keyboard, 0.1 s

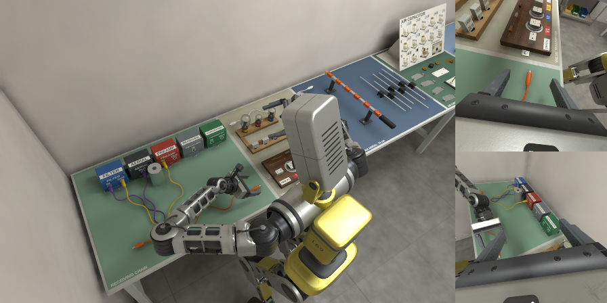R 168 853 814, -88 47 4, -14 -35 92, 110. L 113 1100 678, 70 60 39, 49 0 -87, 82. Base. Camera 1156, 1 79 61, 100 -1 0

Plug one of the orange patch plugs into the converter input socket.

L> d4 f6 w3 x40
